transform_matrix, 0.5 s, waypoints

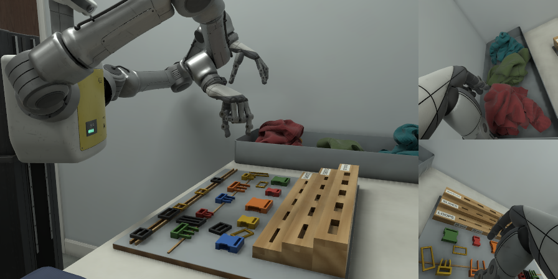R 541 -6 160, 13 -14 -98, 68 -71 20, 39, tips 12 12 134, 16 89 135, 7 47 80, -11 43 71. L 592 326 294, 0 0 -100, -100 0 0, 104, tips 9 10 133, 25 -112 135, 6 -113 135, -11 -113 131. Base. Camera 490 -987 329, -3 98 -19, 100 3 0
right matrix: 0.720 0.680 0.134 0.541 0.693 -0.706 -0.145 -0.006 -0.004 0.198 -0.980 0.160; gripper: 0.039; thumb: 0.012 0.012 0.134; index: 0.016 0.089 0.135; middle: 0.007 0.047 0.080; ring: -0.011 0.043 0.071
left matrix: 0.000 -1.000 -0.003 0.592 -1.000 0.000 -0.001 0.326 0.001 0.003 -1.000 0.294; gripper: 0.104; thumb: 0.009 0.010 0.133; index: 0.025 -0.112 0.135; middle: 0.006 -0.113 0.135; ring: -0.011 -0.113 0.131
base: 0.000 0.000 0.000

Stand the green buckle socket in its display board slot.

right matrix: 0.036 0.941 0.338 0.603 0.930 0.092 -0.355 -0.013 -0.365 0.327 -0.872 0.116; gripper: 0.040; index: 0.016 0.090 0.135; ring: -0.011 0.043 0.072
left matrix: 0.000 -1.000 -0.002 0.591 -1.000 0.000 0.000 0.326 0.000 0.002 -1.000 0.293
